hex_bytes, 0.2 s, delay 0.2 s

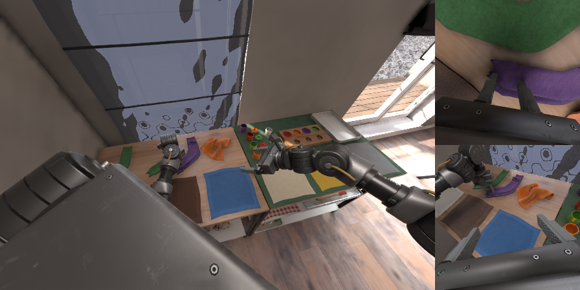R 138 531 384, -65 62 45, 57 0 82, 110. L -228 755 502, 0 100 0, 63 0 78, 39. Base. Head 34 49. Camera 1500, 0 75 66, 100 0 0

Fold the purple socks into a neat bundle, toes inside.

800800800800800800000803800805800800800A4E800800800800800
